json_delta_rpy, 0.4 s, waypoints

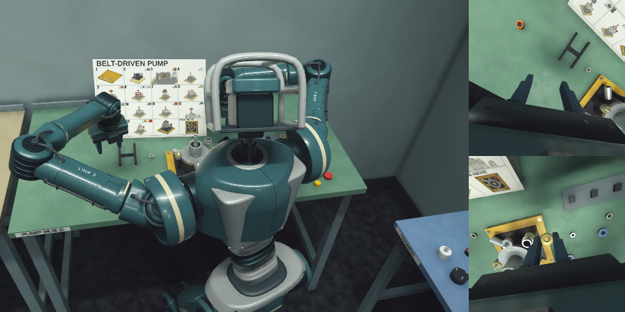R 430 -189 130, 1 0 -100, -36 -93 0, 23. L 481 213 162, 26 0 -97, 0 -100 0, 54. Base. Camera -550 465 1082, 59 -44 -68, -54 -84 7

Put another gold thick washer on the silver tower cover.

{"right": {"position": {"x": 11.1, "y": 96.9, "z": 8.9}, "rotation": {"roll": 0.3, "pitch": 0.3, "yaw": 13.0}, "grip": 0.13}, "left": {"position": {"x": -0.1, "y": 0.0, "z": 0.0}}}
